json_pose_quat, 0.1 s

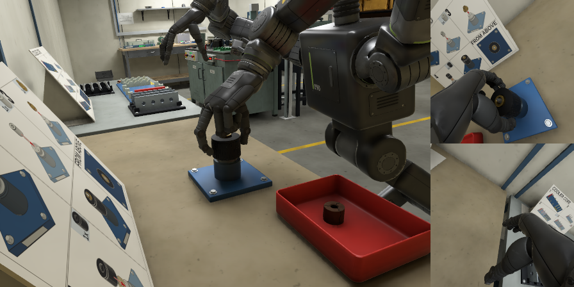R 470 -132 213, 0 0 -100, 100 0 0, 96, tips 15 -12 123, 21 106 124, 4 106 125, -13 107 122, -28 104 102. L 438 250 83, 0 0 -100, -95 -31 0, 65, tips 15 -7 124, 24 -86 126, 6 -87 126, -10 -40 66, -22 -39 59. Camera 545 820 295, -14 -93 -34, -98 17 -7
{"right": {"position": [0.470, -0.132, 0.213], "rotation": [0.000, -0.707, -0.707, 0.002], "gripper": 0.096, "thumb": [0.015, -0.012, 0.123], "index": [0.021, 0.106, 0.124], "middle": [0.004, 0.106, 0.125], "ring": [-0.013, 0.107, 0.122], "little": [-0.028, 0.104, 0.102]}, "left": {"position": [0.438, 0.250, 0.083], "rotation": [0.002, -0.808, 0.589, 0.001], "gripper": 0.065, "thumb": [0.015, -0.007, 0.124], "index": [0.024, -0.086, 0.126], "middle": [0.006, -0.087, 0.126], "ring": [-0.010, -0.040, 0.066], "little": [-0.022, -0.039, 0.059]}}

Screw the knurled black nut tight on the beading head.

{"right": {"position": [0.470, -0.133, 0.213], "rotation": [0.000, -0.707, -0.707, 0.001]}, "left": {"position": [0.439, 0.250, 0.083], "rotation": [0.001, -0.925, 0.380, 0.002], "thumb": [0.015, -0.006, 0.124], "index": [0.023, -0.087, 0.126], "little": [-0.021, -0.039, 0.060]}}
